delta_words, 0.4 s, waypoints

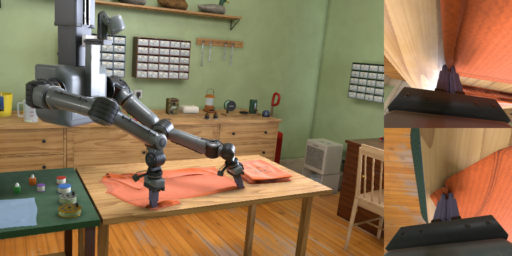R -126 678 1585, 1 100 -1, -64 1 77, 5. L 296 673 1888, 40 90 18, -42 1 91, 6. Base. Camera 692, 1 20 98, 100 -7 0

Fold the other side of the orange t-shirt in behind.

R left 5 up 16 away 4 tipaway 1 open 2 L left 3 up 2 away 4 tipaway 1 tipleft 1 open 1 B500500500
